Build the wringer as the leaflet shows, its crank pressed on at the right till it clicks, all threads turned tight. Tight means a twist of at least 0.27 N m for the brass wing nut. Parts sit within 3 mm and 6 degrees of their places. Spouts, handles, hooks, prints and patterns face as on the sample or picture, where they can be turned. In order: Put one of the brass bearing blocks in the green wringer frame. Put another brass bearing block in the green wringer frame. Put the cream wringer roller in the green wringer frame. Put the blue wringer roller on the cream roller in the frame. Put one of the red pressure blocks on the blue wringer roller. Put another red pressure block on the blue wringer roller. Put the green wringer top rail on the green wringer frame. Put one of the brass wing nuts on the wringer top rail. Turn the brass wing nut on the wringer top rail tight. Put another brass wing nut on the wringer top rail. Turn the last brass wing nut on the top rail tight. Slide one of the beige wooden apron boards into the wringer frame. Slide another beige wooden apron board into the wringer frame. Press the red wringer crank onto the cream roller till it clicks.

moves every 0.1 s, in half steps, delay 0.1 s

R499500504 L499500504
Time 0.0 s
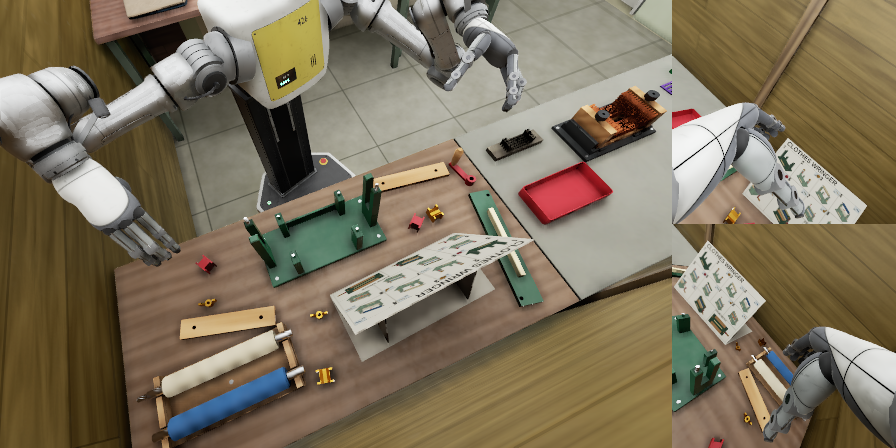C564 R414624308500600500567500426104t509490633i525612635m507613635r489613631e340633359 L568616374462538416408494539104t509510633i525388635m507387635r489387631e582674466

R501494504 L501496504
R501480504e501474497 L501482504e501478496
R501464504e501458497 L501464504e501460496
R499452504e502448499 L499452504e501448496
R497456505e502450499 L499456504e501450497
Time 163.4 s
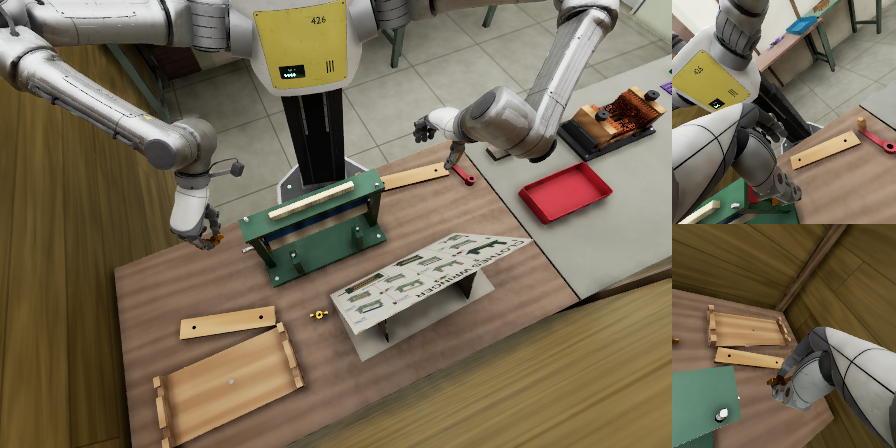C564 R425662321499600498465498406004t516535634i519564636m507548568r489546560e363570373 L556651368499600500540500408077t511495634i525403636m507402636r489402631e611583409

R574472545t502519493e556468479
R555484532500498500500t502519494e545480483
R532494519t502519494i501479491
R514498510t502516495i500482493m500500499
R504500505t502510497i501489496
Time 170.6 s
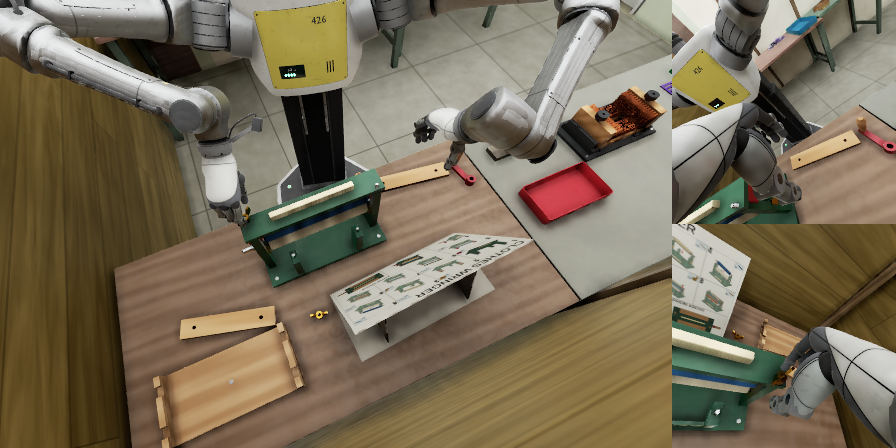C564 R441658334500600500504500400026t514521634i517579635m507547580r489543571e365567374 L556651368499600500540500408077t511495634i525403636m507402636r489402631e611583409

R476502537e480494523
R493502542
R514502542i499498500
R528502533
R539502517i500496500
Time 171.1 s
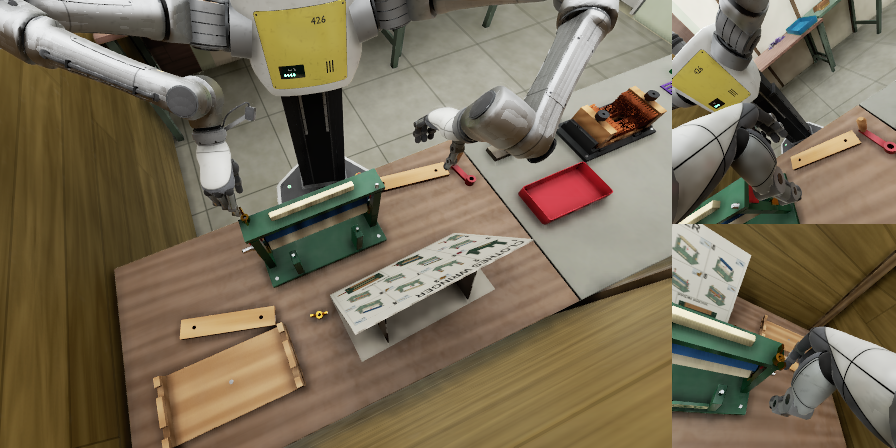C564 R438658342500600500504500400029t514521634i516584635m507547580r489543571e361566379 L556651368499600500540500408077t511495634i525403636m507402636r489402631e611583409

R542502501i500496500
R537502484i501495500
R525502468
R506502462
R487502462
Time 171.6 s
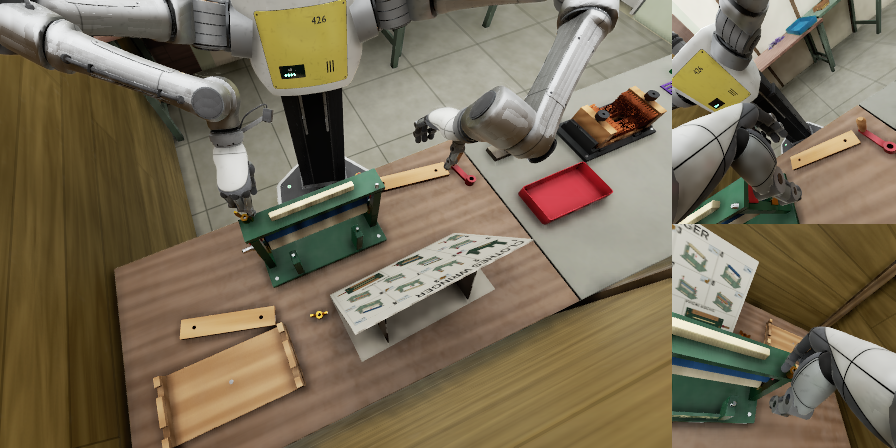C564 R447658339500600500504500400026t514521634i516578635m507547580r489543571e370565372 L556651368499600500540500408077t511495634i525403636m507402636r489402631e611583409

R470502472i500502501e473506515
R459504484e466504524
R455502504i500502500
R461502521i500503500
R474502536i499502500
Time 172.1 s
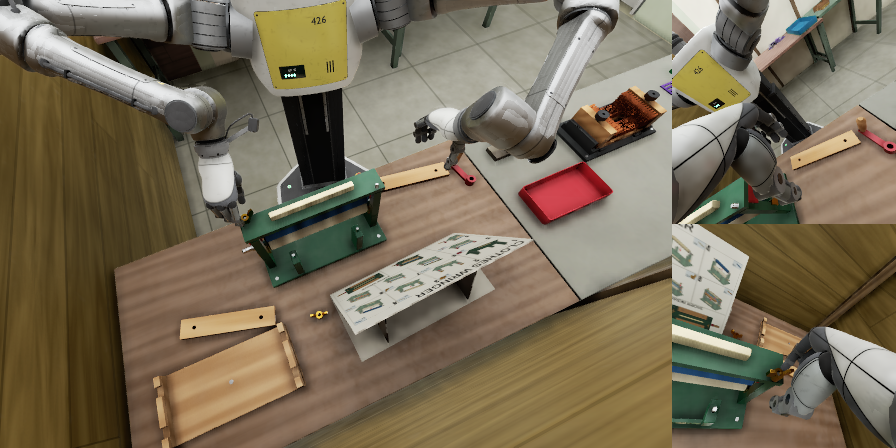C564 R439658335500600500504500400027t514521634i517580636m507547580r489543571e363567376 L556651368499600500540500408077t511495634i525403636m507402636r489402631e611583409

R491502543
R510502543
R526502536i500497499
R538502519
R542502505i500496499
